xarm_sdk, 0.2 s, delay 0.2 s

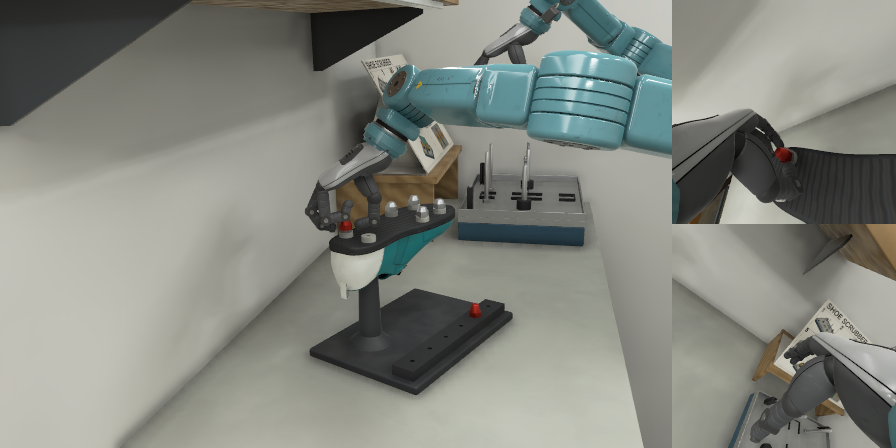R 532 -195 353, 0 0 -100, 100 0 0, 96, tips 15 -12 123, 21 106 124, 4 106 125. L 621 340 195, -1 0 -100, -82 -58 1, 15, tips 17 -26 106, 17 -68 108, 6 -43 72. Base. Camera 197 1125 470, 47 -84 -28, -88 -48 -5
right.set_servo_cartesian([532.4, -195.4, 353.3, -180.0, 0.0, 90.0])
right.set_gripper_position(850)
right.move_thumb(15.0, -12.0, 123.1)
right.move_index(21.2, 105.6, 124.3)
right.move_middle(4.0, 106.3, 125.3)
left.set_servo_cartesian([620.9, 340.1, 195.3, 179.6, 0.0, -54.7])
left.set_gripper_position(129)
left.move_thumb(17.3, -25.7, 106.1)
left.move_index(17.2, -67.5, 107.7)
left.move_middle(6.3, -43.1, 72.3)
base.move(0.0, 0.0, 0.0)

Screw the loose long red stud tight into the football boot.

right.set_servo_cartesian([532.4, -195.6, 353.3, -180.0, 0.0, 90.0])
left.set_servo_cartesian([619.6, 338.9, 195.8, 179.8, 0.1, -12.1])
left.set_gripper_position(88)
left.move_thumb(17.5, -29.1, 106.2)
left.move_index(18.1, -62.6, 107.7)
left.move_middle(6.3, -43.1, 73.8)
base.move(0.1, 0.0, 0.0)
